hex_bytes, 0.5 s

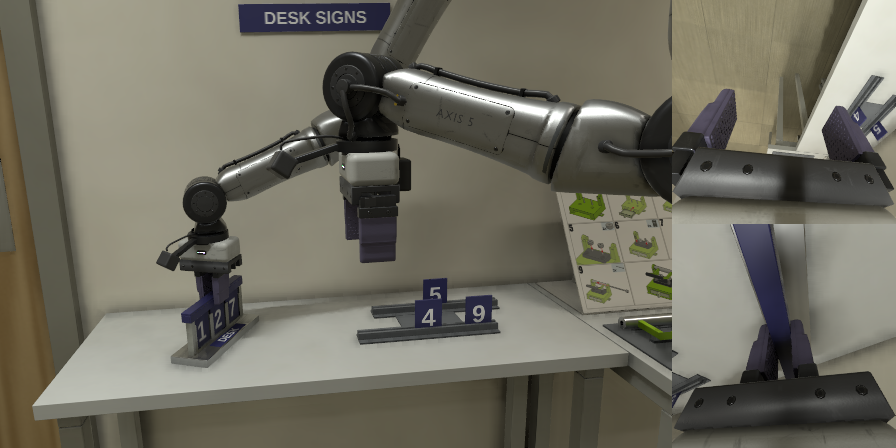R -228 321 894, 1 100 3, -96 0 28, 17. L 34 153 600, 0 100 0, -13 0 99, 94. Base. Camera 413, -1 22 98, 100 3 0

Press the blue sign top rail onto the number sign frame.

7EE7FC8587FB877803FFF800800800800800800000800800800
